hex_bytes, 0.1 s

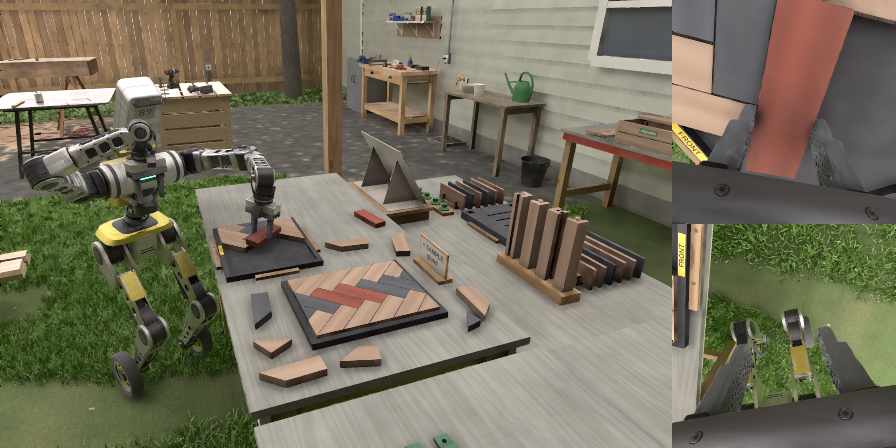R -584 511 1361, 0 100 1, -67 0 -74, 59. L -262 679 1443, -13 99 6, 90 14 -42, 48. Base. Camera 749, 0 41 91, 100 1 0

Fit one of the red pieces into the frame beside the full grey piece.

8008008008008008007597FF81B86A8007F87E6A6F800800800
